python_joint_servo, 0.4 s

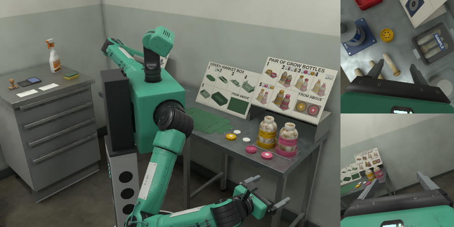R joints -36 27 82 116 122 -72 135, 272 -614 267, 94 32 -7, 31 -94 -12, 110. L joints 49 115 -81 89 -94 50 62, 254 878 105, 7 37 -93, 98 -19 0, 76. Torso joints 605. Base. Camera -286 -1327 968, 27 86 -44, 95 -31 -2
right.servo_j([-0.626, 0.470, 1.423, 2.033, 2.127, -1.252, 2.365])
right.gripper.move(0.110)
left.servo_j([0.854, 2.001, -1.413, 1.547, -1.633, 0.865, 1.089])
left.gripper.move(0.076)
torso.move(0.605)
base.move(0.000, 0.000, 0.000)

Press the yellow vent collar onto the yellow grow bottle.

left.servo_j([0.896, 1.900, -1.515, 1.221, -1.468, 0.831, 0.872])
